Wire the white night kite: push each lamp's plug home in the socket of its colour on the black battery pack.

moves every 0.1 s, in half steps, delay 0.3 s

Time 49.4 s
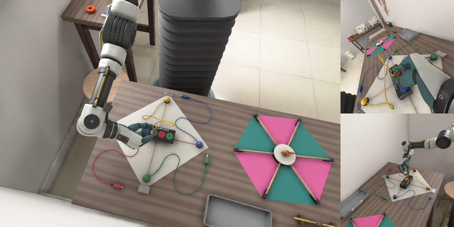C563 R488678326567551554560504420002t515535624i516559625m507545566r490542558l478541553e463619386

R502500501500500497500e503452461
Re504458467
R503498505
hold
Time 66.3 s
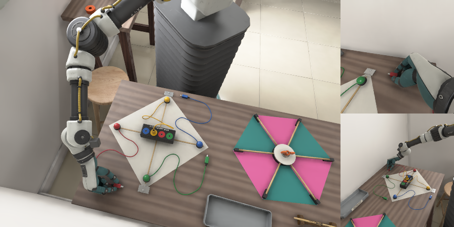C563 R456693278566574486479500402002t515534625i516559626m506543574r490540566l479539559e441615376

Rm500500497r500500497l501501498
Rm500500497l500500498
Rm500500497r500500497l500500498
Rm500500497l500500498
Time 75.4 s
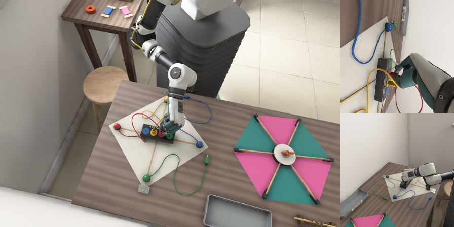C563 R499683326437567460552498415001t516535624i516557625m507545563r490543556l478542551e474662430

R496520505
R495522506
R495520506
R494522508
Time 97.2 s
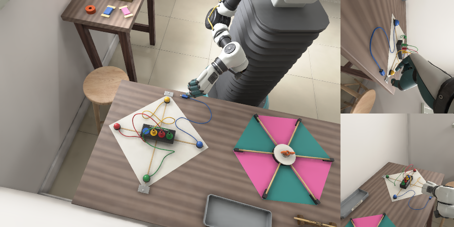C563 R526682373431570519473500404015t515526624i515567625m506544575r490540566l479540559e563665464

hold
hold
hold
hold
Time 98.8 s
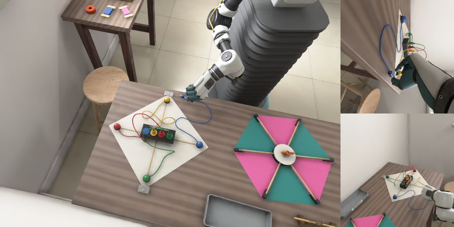C563 R525690373433571521470500405011t515529624i515565625m507544574r490540566l479540559e565666464

R500506500t500503501
Rt500503500i501496500
Rt500504500
Rt500505500i500496500
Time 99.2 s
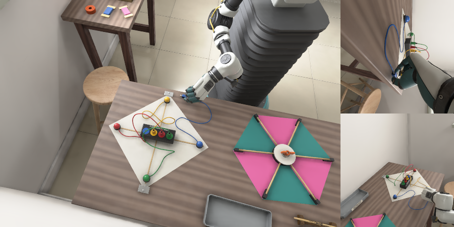C563 R525693373433571521470500405007t515531624i515562625m507544574r490540566l479540559e566666465

Rt500502500i500501500
Rt500503499i500496499
Rt501508497i502491497m500500497r500500498l500500498
Rt501511496i502487496r500500497
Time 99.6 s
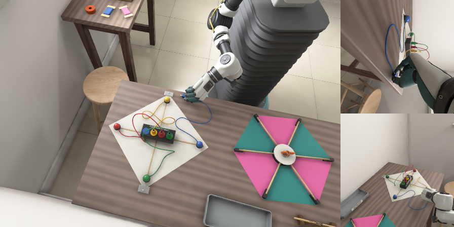C563 R525694373433571521470500405003t515534625i516560626m507544574r490540566l479540559e566666465

Rt501511496i502488496m500500497l501500497
Rt501512496i502488496m500500497r500500497
R501492498498500499500m500500497r500500497l501500498
R498482496498502496500m500500497l500500498
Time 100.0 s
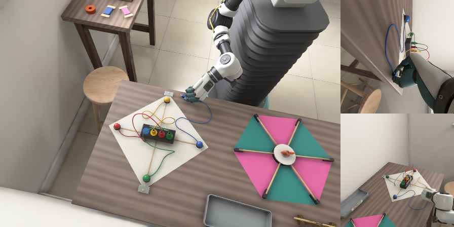C563 R525694373433571521470500405001t515535624i516558625m507544571r490540563l479540557e566666465

R490468487493504489500m500500497r499500497l500500498
R480454476488508480500
R474450466481510472500m500500497r500501497l500501498
R470450460478512467500
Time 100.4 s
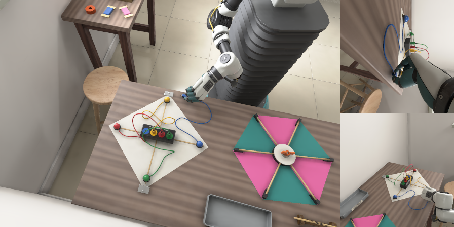C563 R525692373434572521470500405001t515535624i517558625m507544568r491540560l479540555e565666464

R473454457476512466500m500500497r500501498l500501498
R474456456476512466500
R476462457475514467500
R474466459475516467500i501488496m500501499r500501499l500501499
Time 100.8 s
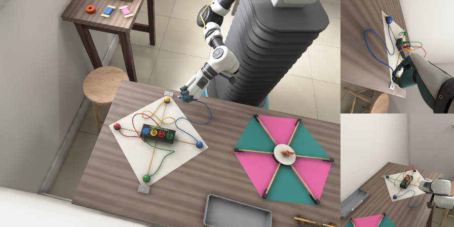C563 R520685366449585515463495407001t515535624i517558625m507544564r490541557l479541552e552660460

R474472459474516469500
R473474457474516469500
R474478459474516471500
R474480459474518471500
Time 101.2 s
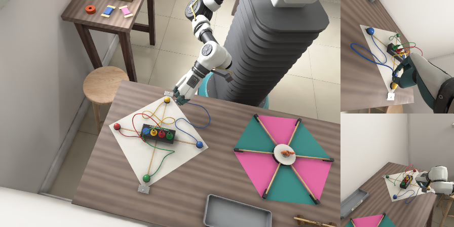C563 R516679358469595505453489412001t515535624i516558625m507545562r490542556l478542551e537650457

R476482460473518473500
R477482461473520473500
R476480463473520473500
R472480465473522473500
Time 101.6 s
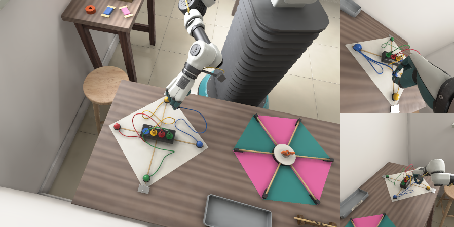C563 R511676349488599491441486420001t515535624i516558625m507545562r490542556l478542551e529641454

R457480470473522476500
R438480478475524474500
R420482484475524474500
R410482487476522473500
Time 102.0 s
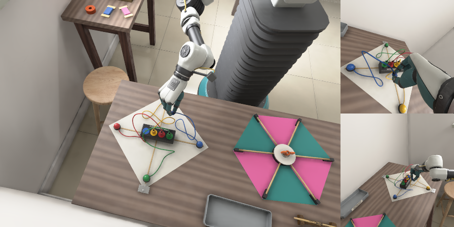C563 R506672341503597475429484432001t515535624i516558625m507545562r490542556l478542551e526637452

R412490488476520473500
R422496486474518471500
R439510484475516470500
R458524479475514470500
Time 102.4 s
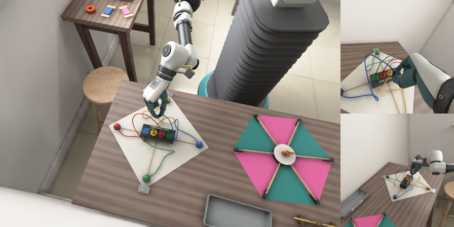C563 R492670337514590459417488445001t515535624i516558625m507545562r490542556l478542551e521630452

R476534478479510472500
R492542478480508476500
R501536483487504484500
R505526491493502492500
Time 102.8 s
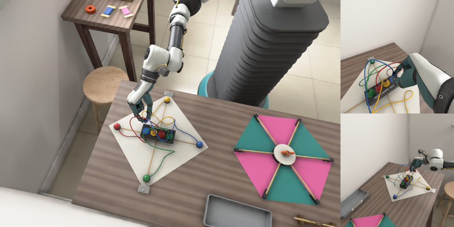C563 R481672333526578443411497455001t515535624i516558625m507545562r490542556l478542551e522630448

R504510498
hold
R503498503
hold
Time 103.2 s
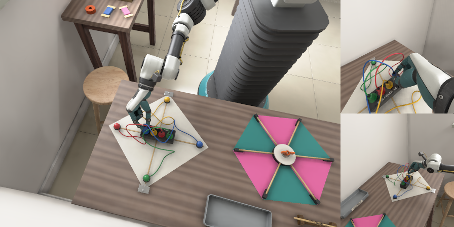C563 R481679330532571437410502457001t515535624i516558625m507545562r490542556l478542551e527636443

hold
hold
hold
R503494503
